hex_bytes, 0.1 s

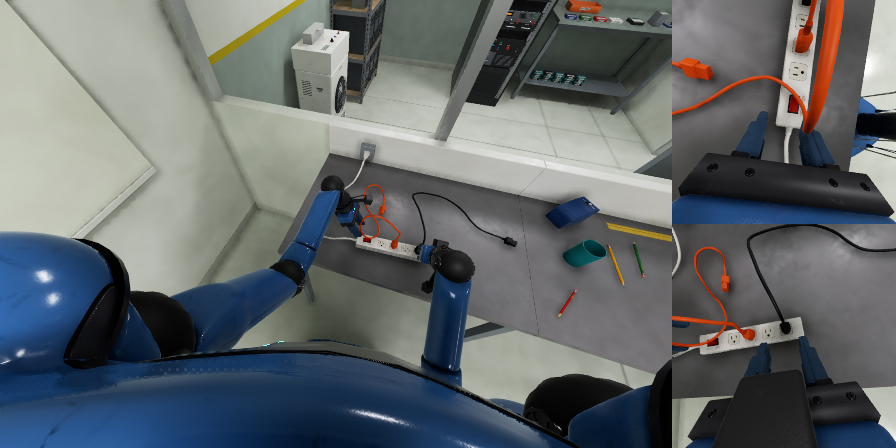R 300 653 329, 14 80 58, 97 1 -26, 42. L 89 729 463, 45 88 -14, -28 -1 -96, 45. Base. Camera 810, 0 83 55, 100 0 0

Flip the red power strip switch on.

8377FF7A37FE7B58018DD8287FC8057CF80C842DDE800800800
